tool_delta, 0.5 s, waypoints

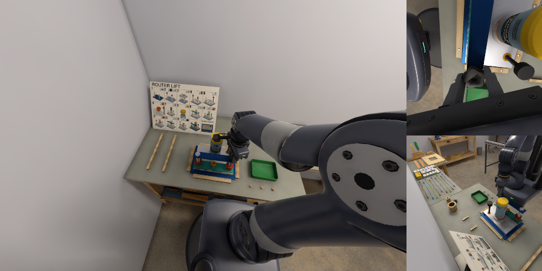R 133 537 299, 0 100 0, -25 0 97, 36. Base. Head 9 52. Camera 707, 0 79 62, 100 0 0

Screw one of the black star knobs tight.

R500500500500500627464 B500500500 E499500
